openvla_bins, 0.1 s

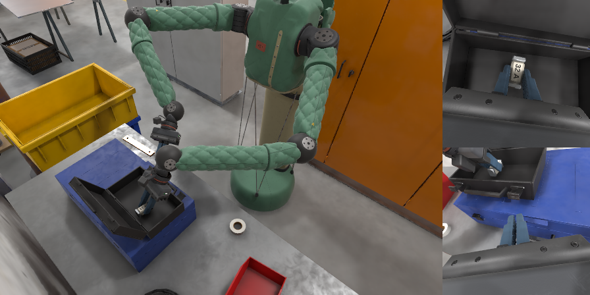R -251 45 1147, -25 95 -21, -96 -21 20, 4. L -268 210 995, -46 84 29, -66 -55 52, 24. Camera 1021, 0 -69 -72

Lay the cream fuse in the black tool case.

128 128 128 128 128 128 16 128 128 129 128 128 128 34
